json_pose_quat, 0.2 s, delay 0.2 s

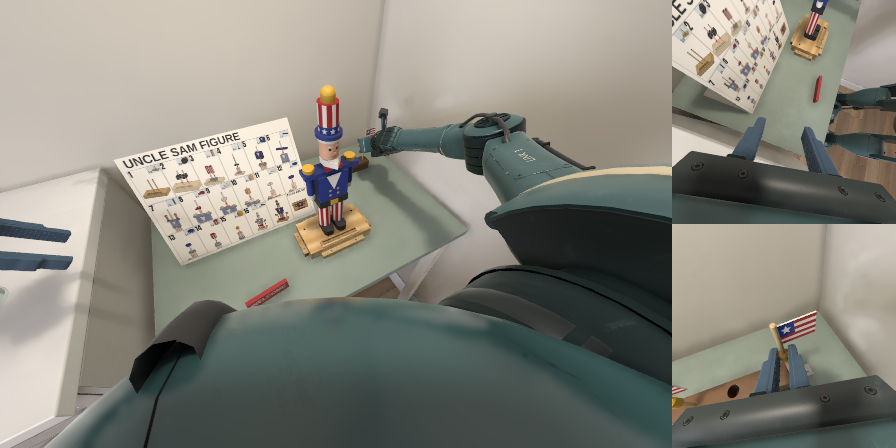R 705 -493 104, 82 -15 -56, -17 -99 1, 13. L 461 250 283, 10 -56 -82, -99 -16 -1, 51. Base. Head -29 52. Camera 96 -36 576, 54 -30 -78, -48 -88 0
{"right": {"position": [0.705, -0.493, 0.104], "rotation": [0.043, 0.879, -0.075, 0.469], "gripper": 0.013}, "left": {"position": [0.461, 0.250, 0.283], "rotation": [0.190, 0.728, -0.618, 0.228], "gripper": 0.051}, "base": [0.000, 0.000, 0.000], "head": [-0.500, 0.901]}

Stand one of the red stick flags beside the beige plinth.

{"right": {"position": [0.677, -0.491, 0.124], "rotation": [0.018, 0.881, -0.024, 0.473], "gripper": 0.000}}
